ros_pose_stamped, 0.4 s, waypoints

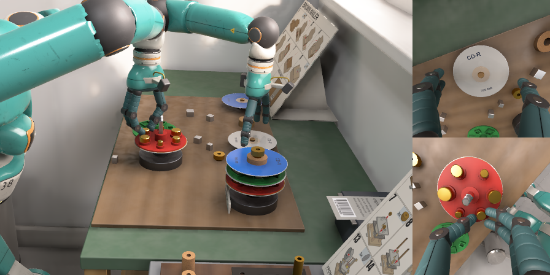R 375 176 85, -2 -6 -100, -72 -70 6, 14, tips 0 -17 145, 12 15 147, -12 13 145. L 626 263 61, 0 0 -100, -28 -96 0, 126, tips 0 76 145, 12 -74 147, -12 -74 146. Base. Camera 571 -882 567, -5 90 -43, 100 7 5
right_pose: {position: {x: 0.3753, y: 0.1762, z: 0.0846}, orientation: {x: 0.921, y: -0.389, z: 0.004, w: 0.033}}
right_gripper: {position: 0.0136}
right_thumb: {thumb_x: 0.0000, thumb_y: -0.0168, thumb_z: 0.1453}
right_index: {index_x: 0.0115, index_y: 0.0153, index_z: 0.1470}
right_middle: {middle_x: -0.0115, middle_y: 0.0125, middle_z: 0.1452}
left_pose: {position: {x: 0.6260, y: 0.2628, z: 0.0612}, orientation: {x: 0.990, y: -0.143, z: -0.001, w: 0.000}}
left_gripper: {position: 0.1261}
left_thumb: {thumb_x: 0.0000, thumb_y: 0.0756, thumb_z: 0.1451}
left_index: {index_x: 0.0115, index_y: -0.0738, index_z: 0.1465}
left_middle: {middle_x: -0.0115, middle_y: -0.0743, middle_z: 0.1463}
base: {forward: 0.0000, left: 0.0000, turn_left: 0.000}

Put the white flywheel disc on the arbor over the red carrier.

right_pose: {position: {x: 0.3750, y: 0.1761, z: 0.1180}, orientation: {x: 0.921, y: -0.389, z: 0.004, w: 0.033}}
right_gripper: {position: 0.0178}
right_thumb: {thumb_x: 0.0000, thumb_y: -0.0181, thumb_z: 0.1454}
right_index: {index_x: 0.0115, index_y: 0.0176, index_z: 0.1470}
right_middle: {middle_x: -0.0115, middle_y: 0.0175, middle_z: 0.1468}
left_thumb: {thumb_x: 0.0000, thumb_y: 0.0755, thumb_z: 0.1451}
left_index: {index_x: 0.0115, index_y: -0.0738, index_z: 0.1461}
left_middle: {middle_x: -0.0115, middle_y: -0.0738, middle_z: 0.1461}
base: {forward: -0.0001, left: 0.0001, turn_left: 0.000}
